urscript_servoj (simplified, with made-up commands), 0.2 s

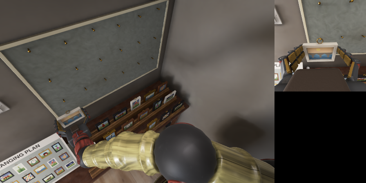R joints -38 17 44 82 54 -49 -31, 750 343 385, 97 -2 -26, -2 -100 1, 119. Torso joints 246. Base. Camera 257 293 1037, 49 -39 -78, -62 -79 1
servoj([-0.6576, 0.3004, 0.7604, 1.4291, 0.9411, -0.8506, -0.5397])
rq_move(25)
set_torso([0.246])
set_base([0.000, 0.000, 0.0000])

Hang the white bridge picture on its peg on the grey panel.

servoj([-0.6086, 0.3346, 0.6904, 1.3674, 0.9570, -0.7681, -0.6187])
rq_move(46)
set_base([0.000, 0.000, 0.0003])
